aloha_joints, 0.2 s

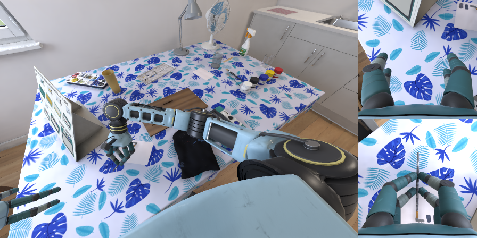R joints 56 0 -64 73 81 -96 9, 378 105 67, -44 30 -85, 56 83 0, 0, tips 19 -7 130, 19 9 130, -19 9 131, -19 -8 131. L joints -1 146 -43 140 45 8 151, 351 362 121, 46 -21 -86, -42 -91 0, 112, tips 19 66 131, 19 -66 131, -19 -66 131, -19 66 131. Torso joints 623. Base. Head -26 52. Camera 120 -31 566, 55 -27 -79, -44 -90 0
[-0.021, 2.549, -0.749, 2.448, 0.780, 0.145, 2.629, 1.00, 0.019, 0.066, 0.131, 0.019, -0.066, 0.131, -0.019, -0.066, 0.131, -0.019, 0.066, 0.131, 0.978, 0.009, -1.112, 1.271, 1.417, -1.684, 0.161, 0.00, 0.019, -0.007, 0.130, 0.019, 0.009, 0.130, -0.019, 0.009, 0.131, -0.019, -0.008, 0.131, 0.623, 0.000, 0.000, 0.000, -0.454, 0.909]

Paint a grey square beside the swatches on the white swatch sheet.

[-0.020, 2.549, -0.749, 2.448, 0.780, 0.145, 2.628, 1.00, 0.019, 0.066, 0.131, 0.019, -0.066, 0.131, -0.019, -0.066, 0.131, -0.019, 0.066, 0.131, 0.980, 0.008, -1.109, 1.284, 1.420, -1.690, 0.175, 0.00, 0.019, 0.005, 0.124, 0.020, -0.010, 0.121, -0.018, -0.009, 0.122, -0.018, 0.008, 0.123, 0.623, 0.000, 0.000, 0.000, -0.454, 0.909]
